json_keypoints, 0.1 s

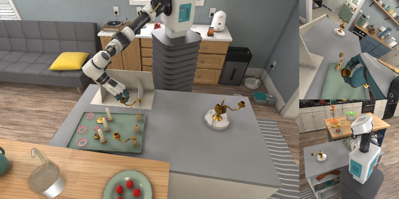R 426 -567 179, -2 12 -99, 72 69 7, 19, tips 14 29 124, 25 63 126, 6 63 125, -10 43 56, -22 42 51. Base. Camera 1122 -672 798, -69 26 -68, 37 93 -3
{"arm": {"points": [427.6, -582.2, 297.9, 411.9, -580.9, 177.4, 439.7, -553.9, 180.3], "thumb": [14.4, 29.2, 124.1], "index": [24.6, 63.2, 125.8], "middle": [5.9, 62.9, 125.0], "ring": [-10.4, 42.6, 55.6], "little": [-22.0, 41.9, 50.8]}, "base": [0.0, 0.0, 0.000]}

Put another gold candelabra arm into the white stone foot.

{"arm": {"points": [428.0, -581.1, 301.9, 417.7, -575.1, 181.8, 434.7, -558.1, 183.7], "thumb": [17.4, 45.2, 119.0], "index": [22.6, 53.2, 122.8], "middle": [5.7, 55.1, 121.8], "ring": [-10.6, 42.7, 55.5], "little": [-21.4, 41.2, 51.1]}}
